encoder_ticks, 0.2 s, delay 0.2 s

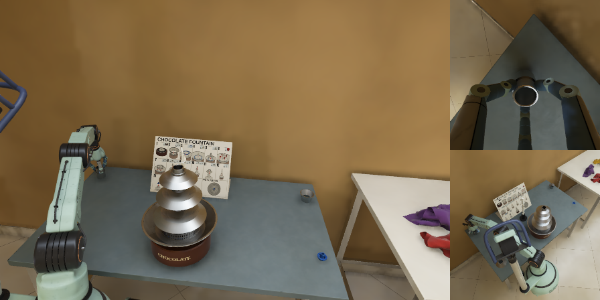R joints -22 46 46 -6 65 101, 664 253 62, 17 6 -98, 20 -98 -3, 35, tips 0 -24 146, 20 14 145, -24 14 147. Torso joints 58. Base. Camera -596 -556 913, 88 7 -47, 10 -99 4
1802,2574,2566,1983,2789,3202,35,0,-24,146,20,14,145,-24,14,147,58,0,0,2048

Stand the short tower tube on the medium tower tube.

1827,2447,2695,1993,2785,3174,20,0,1,134,-7,-4,127,10,-5,125,58,0,0,2048
